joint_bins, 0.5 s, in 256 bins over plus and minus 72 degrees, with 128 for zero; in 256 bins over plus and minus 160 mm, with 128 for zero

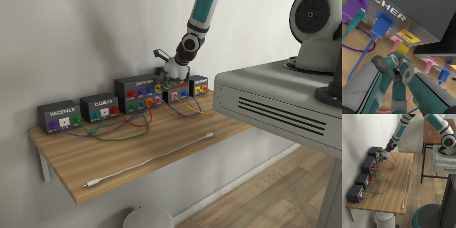R joints 10 40 113 141 12 -41, 678 -74 1029, 60 3 -80, -24 -95 -21, 2, tips 0 -9 150, 3 -1 149, 5 8 151, -4 6 151, -7 -3 151. Torso joints 862. Base. Camera -161 588 1336, 71 -59 -38, -63 -77 1

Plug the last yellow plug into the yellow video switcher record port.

129 129 129 133 134 122 95 128 128 128 128 128 128 128 128 128 128 128 128 128 128 128 128 128 128 128
